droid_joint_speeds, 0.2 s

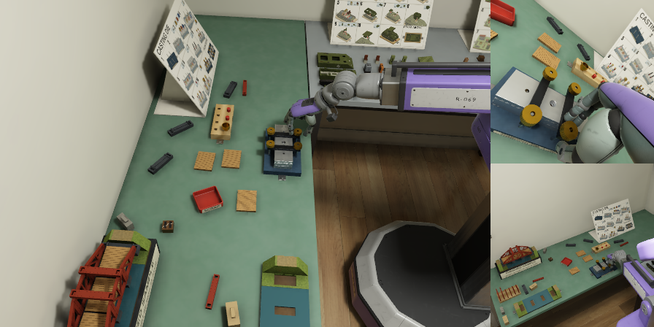R joints 15 76 27 1 -40 -3, 634 -140 79, -2 -1 -100, 97 -22 -2, 30, tips 15 25 122, 24 70 123, 6 70 123, -8 30 77, -18 32 67. Torso joints 702. Base. Camera 758 807 975, 3 -66 -75, -100 -7 2

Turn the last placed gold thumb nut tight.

[0.36, 0.05, 0.102, 1.57, -0.71, -2.81, 0.68, 0.000, 0.000, 0.000, 0.000, 0.000, 0.000, 0.000, 0.000, 0.000, 0.000, 0.004, 0.008, 0.000, 0.003, 0.017, 0.000, 0.000, 0.000, 0.00]
